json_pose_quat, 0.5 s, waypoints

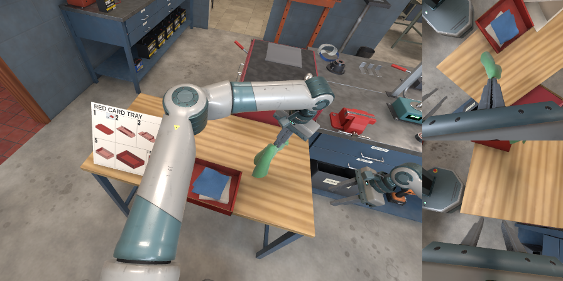R 638 -268 927, 4 33 -94, 100 4 6, 52. L 685 20 1094, 14 4 -99, 48 87 10, 2. Base. Camera 167 178 1650, 62 12 -78, 29 -95 8
{"right": {"position": [0.638, -0.268, 0.927], "rotation": [0.099, -0.679, -0.715, -0.136], "gripper": 0.052}, "left": {"position": [0.685, 0.020, 1.094], "rotation": [0.061, 0.251, 0.965, 0.035], "gripper": 0.002}, "base": [0.000, 0.000, 0.000]}

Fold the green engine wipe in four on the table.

{"left": {"position": [0.610, -0.039, 1.084], "rotation": [0.069, 0.060, 0.996, 0.008], "gripper": 0.005}}
